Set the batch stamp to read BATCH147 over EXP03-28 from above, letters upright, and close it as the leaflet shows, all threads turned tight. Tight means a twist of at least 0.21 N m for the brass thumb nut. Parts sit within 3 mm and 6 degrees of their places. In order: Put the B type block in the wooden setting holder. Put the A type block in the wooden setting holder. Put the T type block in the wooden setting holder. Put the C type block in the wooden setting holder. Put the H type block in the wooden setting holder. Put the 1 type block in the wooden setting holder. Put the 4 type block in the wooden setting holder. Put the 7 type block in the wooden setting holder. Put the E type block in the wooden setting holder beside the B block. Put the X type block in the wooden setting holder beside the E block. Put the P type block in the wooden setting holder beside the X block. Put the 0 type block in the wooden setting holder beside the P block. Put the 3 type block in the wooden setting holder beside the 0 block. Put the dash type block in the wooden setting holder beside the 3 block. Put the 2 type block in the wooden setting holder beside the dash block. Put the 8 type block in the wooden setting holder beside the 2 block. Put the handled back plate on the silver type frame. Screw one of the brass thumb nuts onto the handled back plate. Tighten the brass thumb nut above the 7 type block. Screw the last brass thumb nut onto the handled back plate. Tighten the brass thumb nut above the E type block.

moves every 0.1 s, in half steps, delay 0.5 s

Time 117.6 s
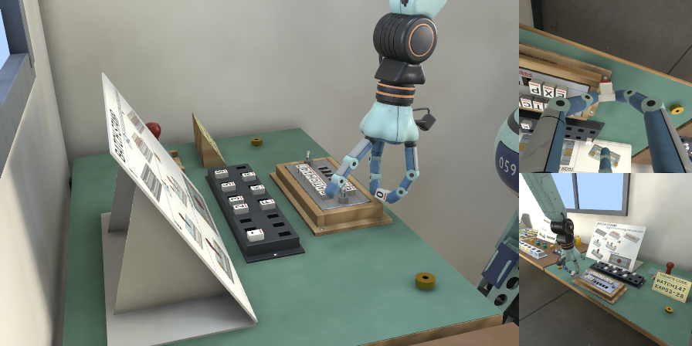C522 R544608484483598490501490400082t500481647i520512648m409552634e592471511

R503500521502572509500
R502500520502574509500
R500500521502578509500
R502500523504576507500
R502500523505576506500
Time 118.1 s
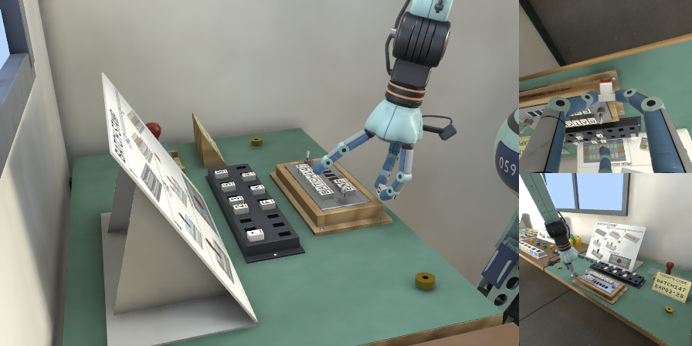C522 R545608489475597502447488416082t500481647i520512648m409552634e594470510

R502500523505576506500
R500500521507574505500
R500502521507574502500
R500502521507576502500
R500500524508574500500
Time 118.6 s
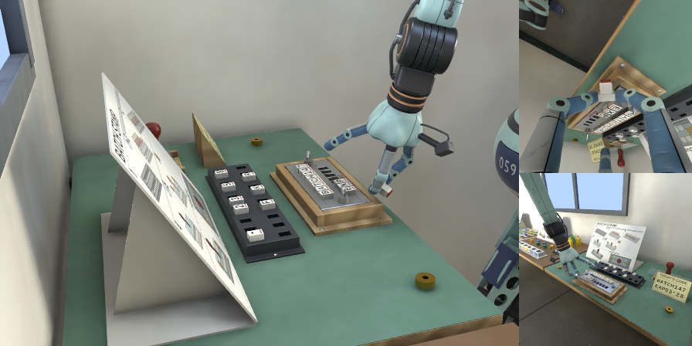C522 R545608497478594525404484477082t500481647i520512648m409552634e593472506

R500500524508574500500
R500502524507572499500
R499502525507574496500
R499500525507574496500
R499500525506574495500
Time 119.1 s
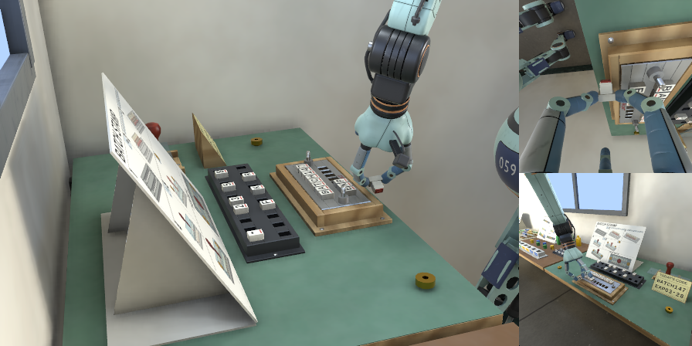C522 R546608503497592540410480539082t500481647i520512648m409552634e588476504

R499502525506574495500
R498502528505574493500
R500506530505568493500
R501510534503562495500
R501520528500538497500
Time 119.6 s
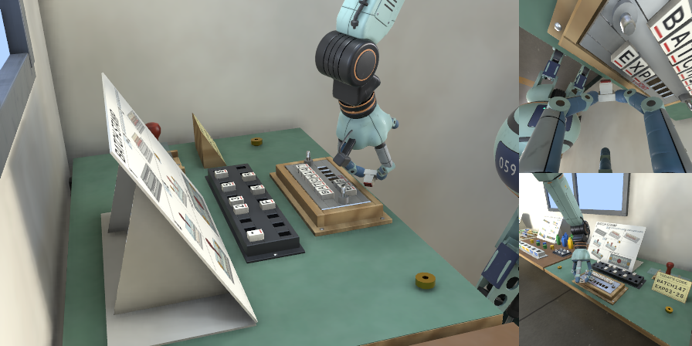C522 R547608510531588536463476590082t500481647i520512648m409552634e577484509

R502528520499514499500
R501520510
R501508504
hold
R500500500
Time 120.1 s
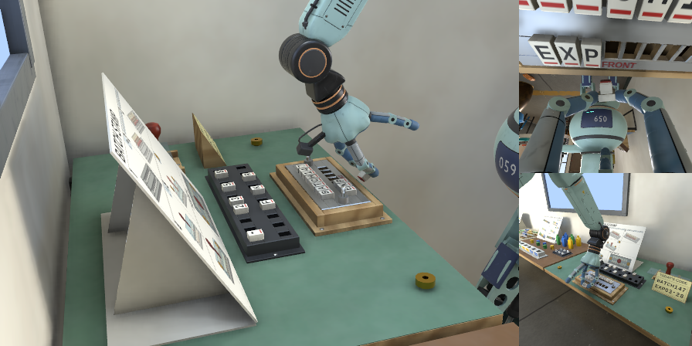C522 R547609517550585515516473595082t500481647i520512648m409552634e570488518

hold
R496500498
R490500498
R490500498
R493498498
R493496498
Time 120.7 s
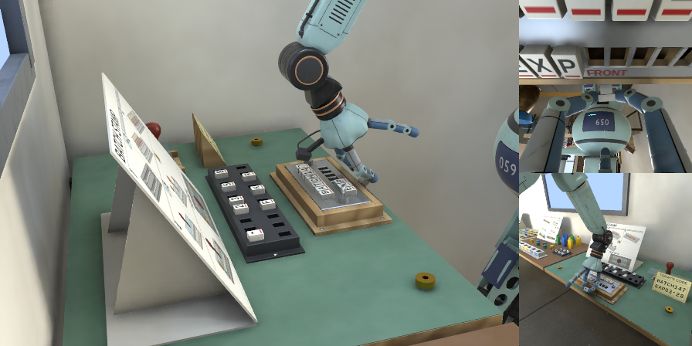C522 R548613519551585514518474595082t500481647i520512648m409552634e568491520

R496494498
R496494498
R493494498
R493494498
R493494498500500503500
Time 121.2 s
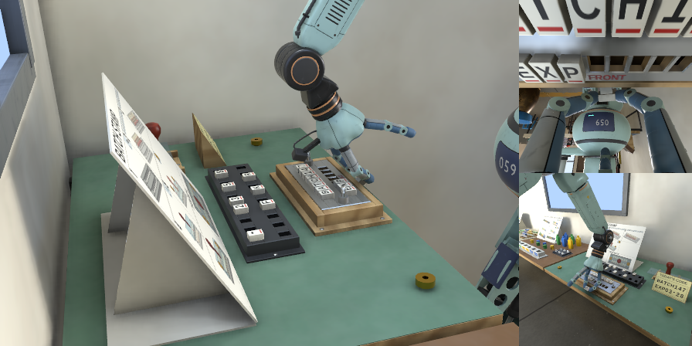C522 R546613518551585514518474595082t500481647i520512648m409552634e567492520

R493494498497500511500
R496496498495500518500
R500496500494500524500
R500498500493500528500
R500498500491500532500
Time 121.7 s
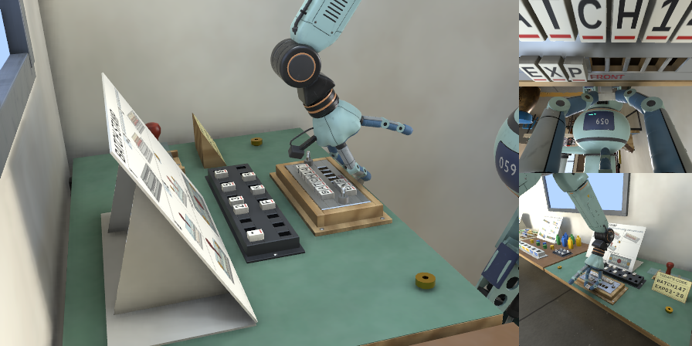C522 R544611518551585514518474595082t500481647i520512648m409552634e568491520

R500498500491500532500
R501500501491500532500
R501502501490500533500
R501500501491500529500
R503500500496500522500
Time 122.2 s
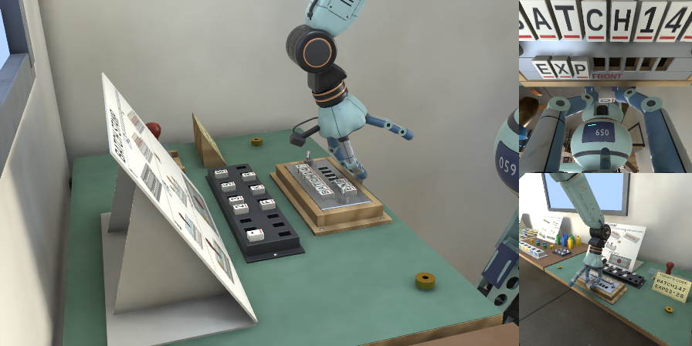C522 R543610517535593509522482596082t500481647i520512648m409552634e574484521

R504498499498500513500
R506492500
R504486502
R501480501
R500480500
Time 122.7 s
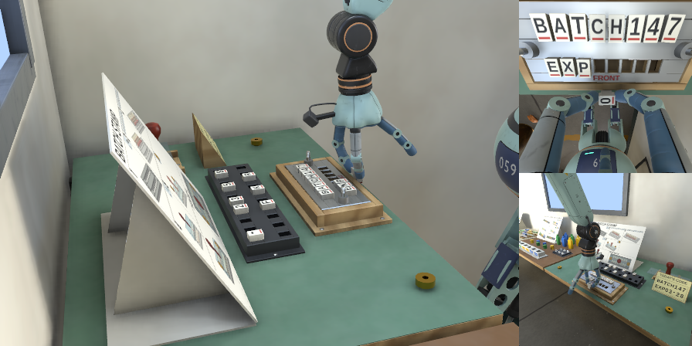C522 R542611518506600501525498597082t500481647i520512648m409552634e583474524

R500482500
R500488500
R500496500
hold
hold
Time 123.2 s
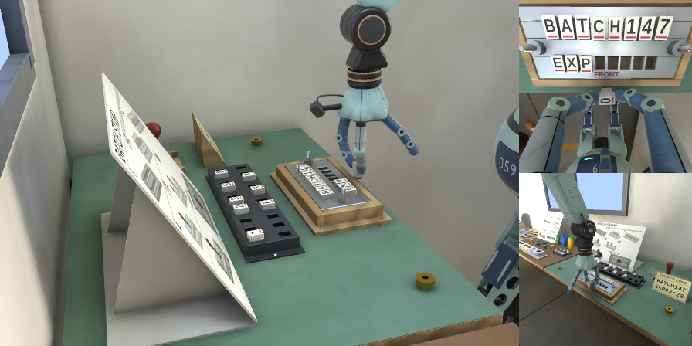C522 R543608518500600500525500597082t500481647i520512648m409552634e587471525

R493488495500492500500
R485478489500478500500
R481480485501454499500
R478490482500434497500
R477496480500424497500
R476498482501422499500
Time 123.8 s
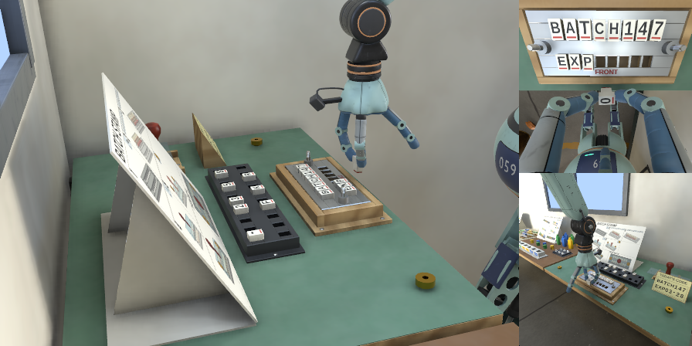C522 R543605518500600500525500597082t500481647i520512648m409552634e590469525

R477500480503422500500
R477500480503424500500
R477500483504424499500
R478500482503424500500
R477500480503424500500
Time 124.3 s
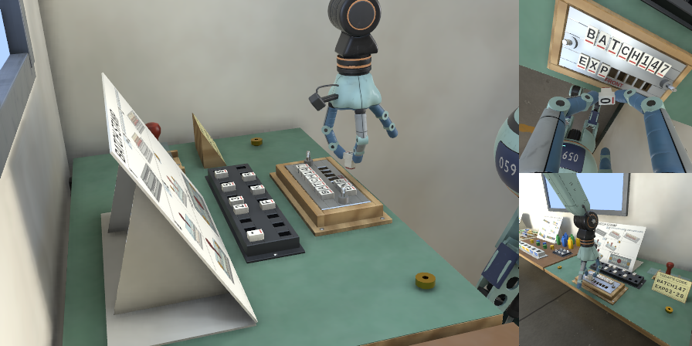C522 R537602513502600501471499596082t500481647i520512648m409552634e588470523

R476500482503422500500
R478500482503424500500
R478500482501424501500
R477500480503422503500
R476500482503422503500
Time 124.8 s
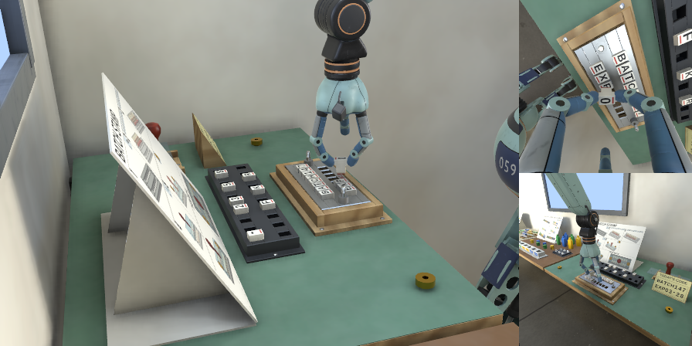C522 R532602508500600504419498558082t500481647i520512648m409552634e586472520

R478500482503424503500
R478500482503422503500
R478500482501424501500
R477500483500424503500
R477498483500424503500
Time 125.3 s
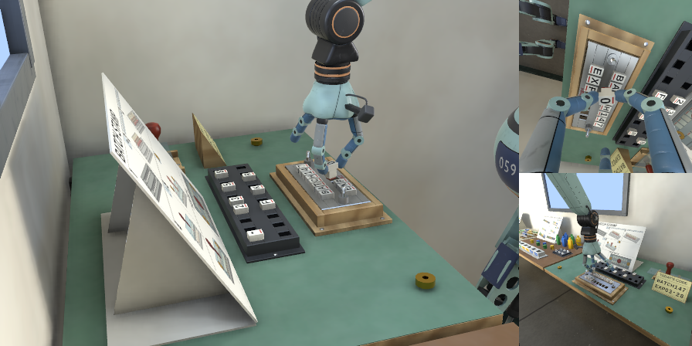C522 R525601503495600506401496487082t500481647i520512648m409552634e584475517

R477500483500422503500
R477500483498424504500
R477500483498424504500
R477500483498424504500
R477500483500422503500
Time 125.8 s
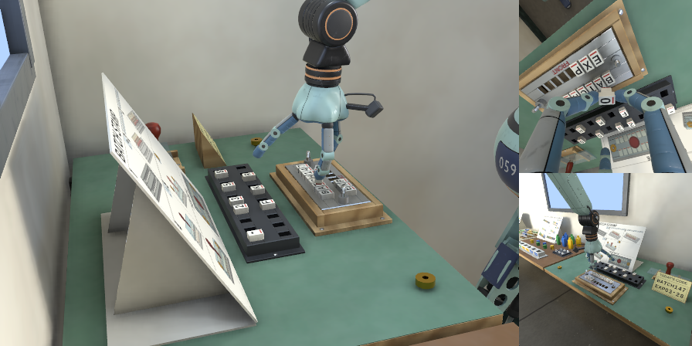C522 R519602498491600502435495425082t500481647i520512648m409552634e582477516

R476500482500422503500
R476500482497424503500
R477500483497424503500
R477498483497422503500
R476502482497422500500
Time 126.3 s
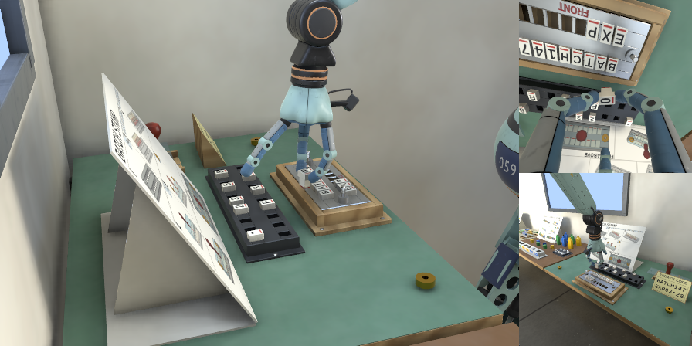C522 R511602493490599492510493401082t500481647i520512648m409552634e578480516

R476504482497426500500
R476512482496432501500
R476520482499446501500
R482528486499468501500
R491532492
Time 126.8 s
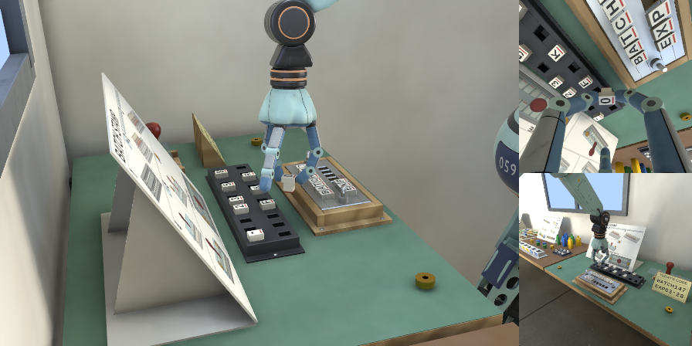C522 R505601488497599485574492434082t500481647i520512648m409552634e572487515

R497520497
R500506500
hold
hold
hold
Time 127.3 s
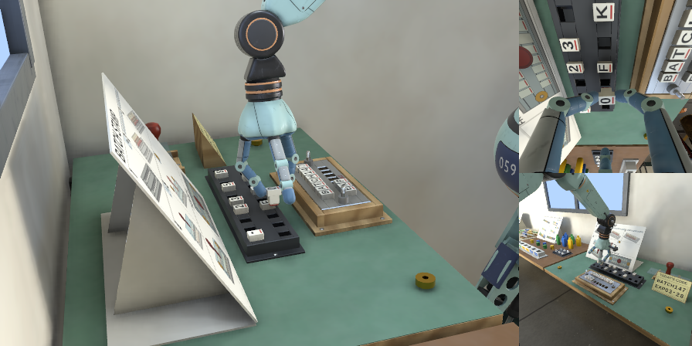C522 R500606483504599484597492475082t500481647i520512648m409552634e566495513

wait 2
R501502499508502500500
R503504500514504504500
R501508499511504503500
R500508500
R500510500
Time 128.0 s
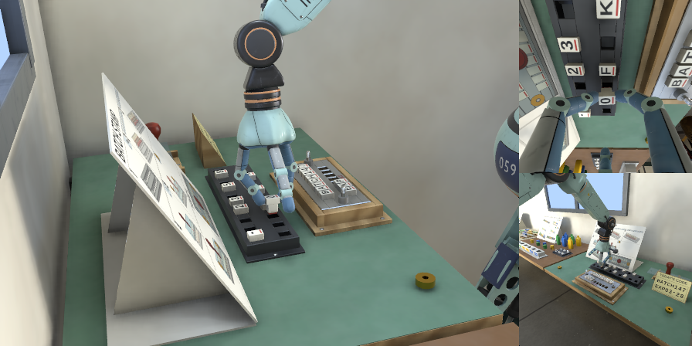C522 R499608483504598483597492475082t500481647i520512648m409552634e566497513

R500512500
R500512500
R500508500
R500504500
hold
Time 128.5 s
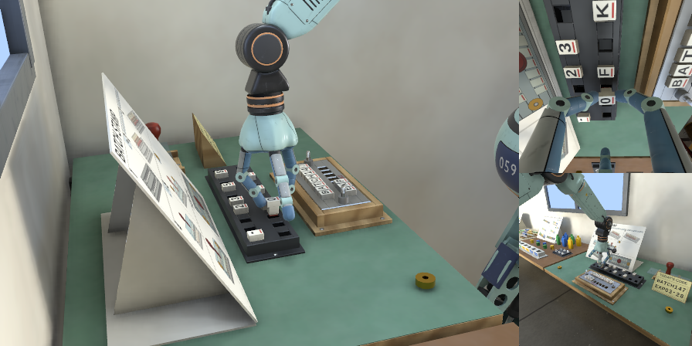C522 R499610483502600490596495473082t500481647i520512648m409552634e566498511

hold
R500504500
R499508499
R499506499
R500504500
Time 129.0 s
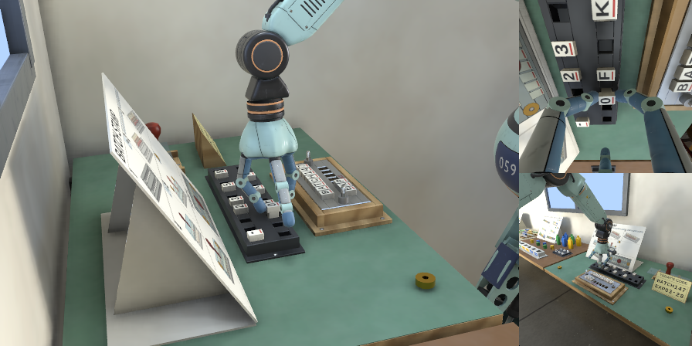C522 R499612483502600490596495473082t500481647i520512648m409552634e565499511

hold
hold
hold
Rt500499500i501501500
hold
Rt500499500
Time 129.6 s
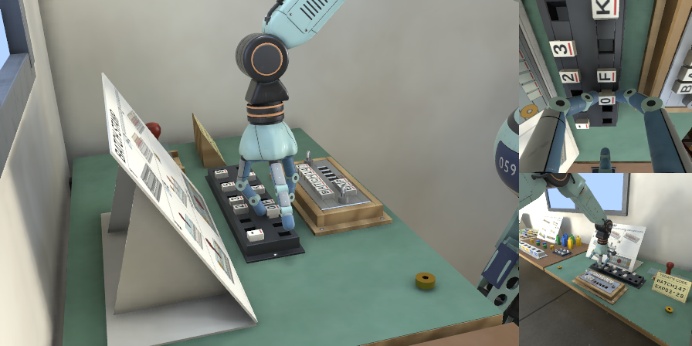C522 R499614483502600490596495473082t500481647i520512648m409552634e565500511

Rt500499500i501500500
Rt500499500
Rt500499500
Rt500499500
Rt500499500
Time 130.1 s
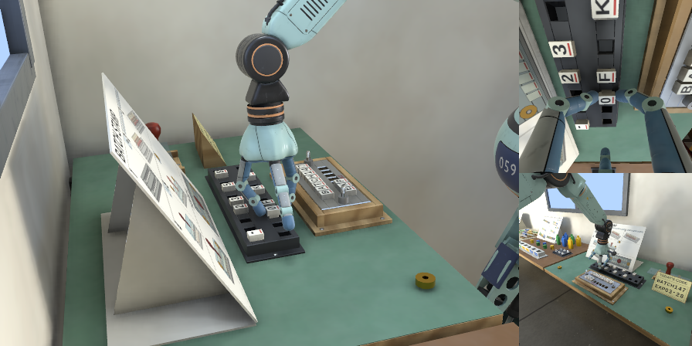C522 R499614483502600490596495473084t500480647i521513648m409552634e565500511

Rt500499500
Rt500499500
Rt500499500
Rt500499500
R500498500t500496500
R500486500
R500472500503500500500
R500462500513500502500i501500499
R500462497518500505500
R500476497513500502500
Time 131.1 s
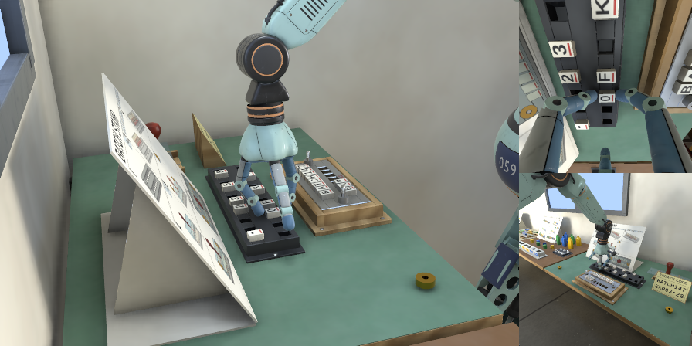C522 R499614483502600490596495473086t500477647i521513648m409552634e565500511

hold
hold
Ri501500500
Rt500510500i510506500m505498504
Rt500511500m517491511
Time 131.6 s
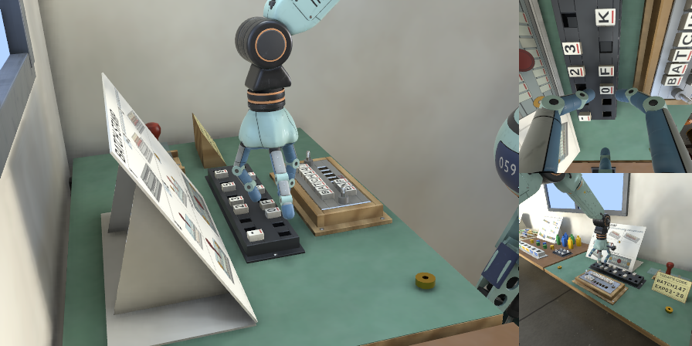C522 R499605483500600499596500473088t500473647i522513647m409552634e568496509

Rm515492510
Rm517490510
Rm518490508
Rm518489507
Rm518489506
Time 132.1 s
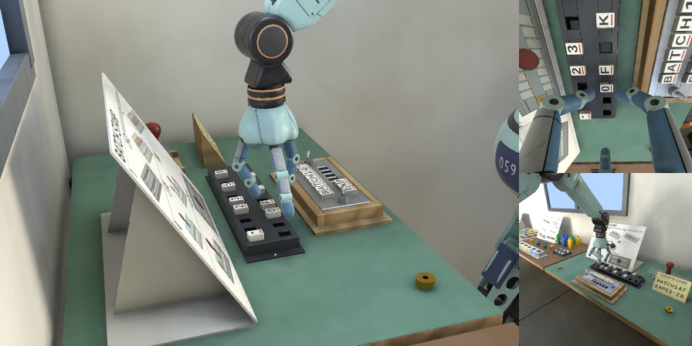C522 R499605483500600500596500473088t500475647i524514647m410552634e568496509

Rm518489504
Rm519489503
Rm519489501
Rm519489500
Rm519490498
